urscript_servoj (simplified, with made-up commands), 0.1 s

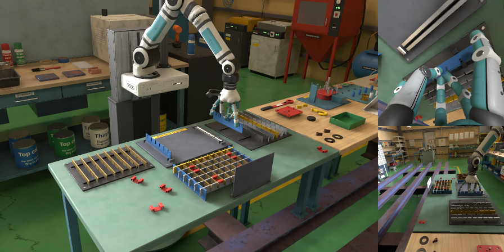R joints -22 27 111 0 41 -68, 527 187 89, 2 1 -100, 0 100 1, 2, tips 0 -8 146, 89 -29 145, 6 7 147, -6 7 148, -89 -29 145. Torso joints 721. Base. Camera 1586 -851 703, -73 55 -41, 59 81 3
servoj([-0.3797, 0.4797, 1.9313, 0.0001, 0.7116, -1.1916])
rq_move(252)
set_thumb([0.000, -0.008, 0.146])
set_index([0.089, -0.029, 0.145])
set_middle([0.006, 0.007, 0.147])
set_ring([-0.006, 0.007, 0.148])
set_little([-0.089, -0.029, 0.145])
set_torso([0.721])
set_base([0.000, 0.000, 0.0000])

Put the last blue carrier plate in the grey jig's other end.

servoj([-0.3063, 0.4054, 2.0505, -0.0150, 0.6513, -1.2532])
rq_move(255)
set_thumb([0.000, 0.002, 0.140])
set_middle([-0.002, -0.002, 0.141])
set_ring([0.002, -0.002, 0.141])
